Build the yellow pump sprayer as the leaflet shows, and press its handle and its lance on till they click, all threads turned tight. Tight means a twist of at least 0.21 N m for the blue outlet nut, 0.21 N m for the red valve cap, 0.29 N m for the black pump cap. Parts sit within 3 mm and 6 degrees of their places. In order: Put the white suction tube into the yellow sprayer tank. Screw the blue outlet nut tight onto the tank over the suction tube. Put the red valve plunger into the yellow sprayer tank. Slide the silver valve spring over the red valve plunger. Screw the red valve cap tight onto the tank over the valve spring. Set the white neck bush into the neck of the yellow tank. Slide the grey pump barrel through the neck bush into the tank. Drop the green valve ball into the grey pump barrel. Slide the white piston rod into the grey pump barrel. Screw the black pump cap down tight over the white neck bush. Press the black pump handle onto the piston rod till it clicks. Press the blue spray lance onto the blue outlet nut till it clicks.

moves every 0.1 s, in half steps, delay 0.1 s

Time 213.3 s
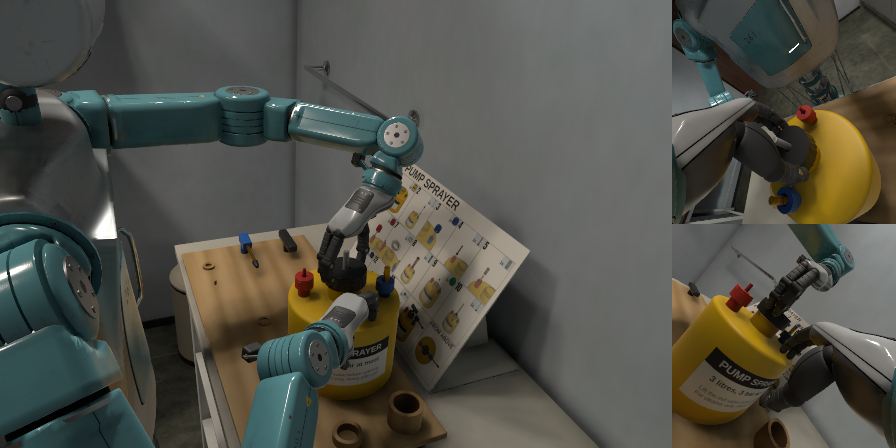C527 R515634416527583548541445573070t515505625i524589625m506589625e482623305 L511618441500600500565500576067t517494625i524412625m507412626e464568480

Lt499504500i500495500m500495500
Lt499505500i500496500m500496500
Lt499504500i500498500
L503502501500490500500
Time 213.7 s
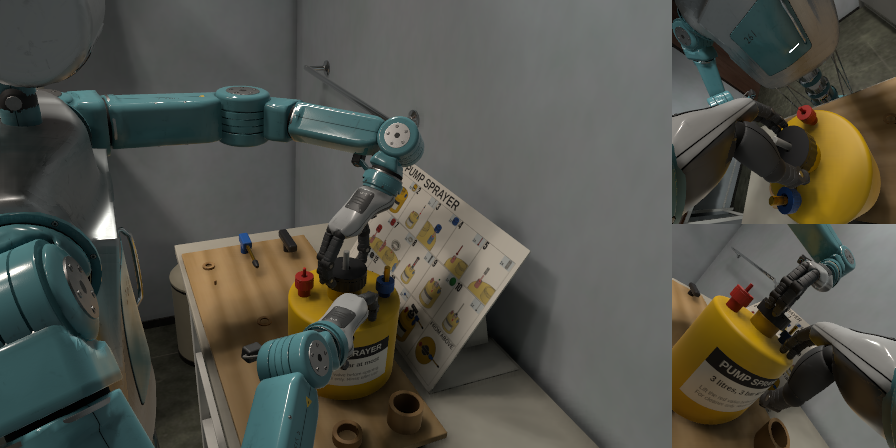C527 R515634416527583548540445573070t515505625i524589625m506590625e482623305 L511618441500600500565500576075t516498625i524408626m507408626e464568480

L501502502500452500500e474496548
L501502502500414500500
L501500504500396500500e434492592
L499500503498392501500
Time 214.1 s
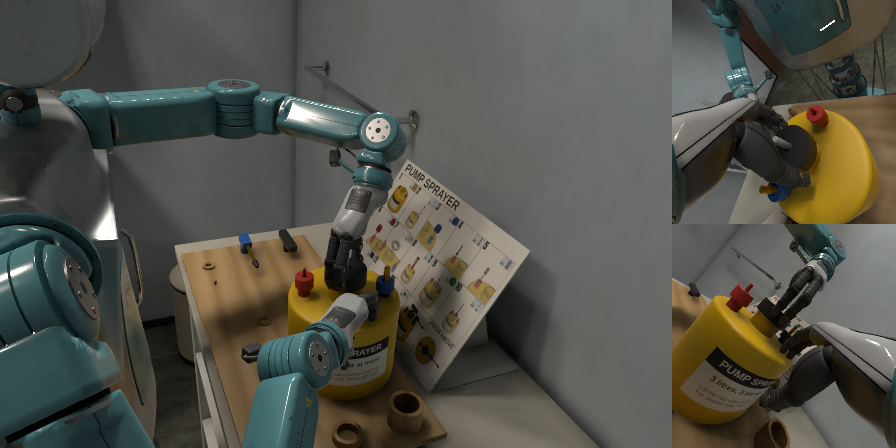C527 R515634416527583548540445573070t515505625i524589625m506589625e482623305 L511618441500600501517499598076t515499625i524408626m507408626e456567494

L500500500497392499500e434472570
L500502500497396499500
L500500500497410499500e461438528
Rm500488500 L500500500499424498500
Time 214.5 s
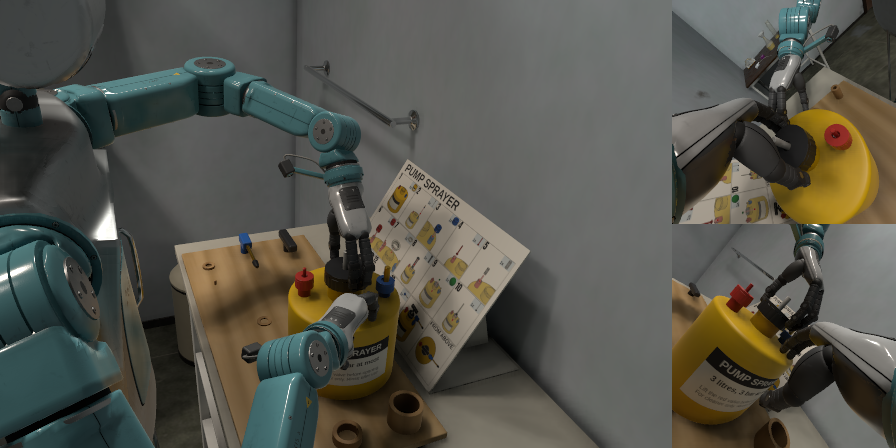C527 R515634416527583548540445573070t515505625i524589625m506589625e482623305 L511618441500600501446499584076t515499625i524408626m507408626e444558505

L500500500500430500500
L500500500498432501500e496462493
L502500499498432501500e500502500
Rm500487500 L502502499500432500500e507530503
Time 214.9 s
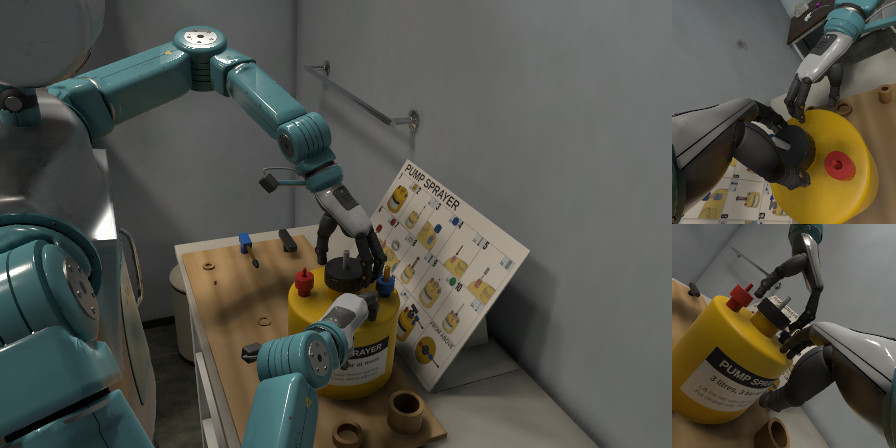C527 R515634416527583548540445573070t515505625i524589625m506590625e482623305 L510618441499600501415499553076t515499625i524408626m507408626e443550505

L503500501499420498500
L504498499499404498500
L503500498502394499500
L503502498502392499500
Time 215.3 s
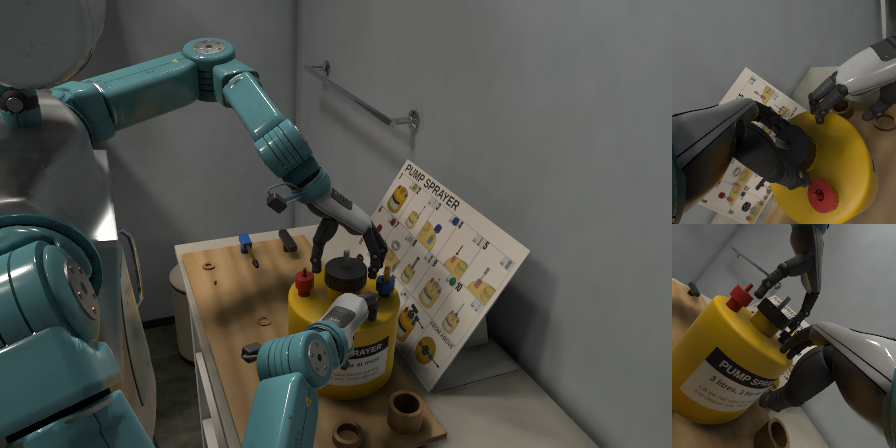C527 R515634416527583548540445573070t515505625i524589625m506590625e482623305 L510618441500600499400500492076t515499625i524408626m507408626e447554502

L504500499500392500500e563496422
L503502501501390502500
L503500501503390501500e553502414
L500502500501392502500e544498415
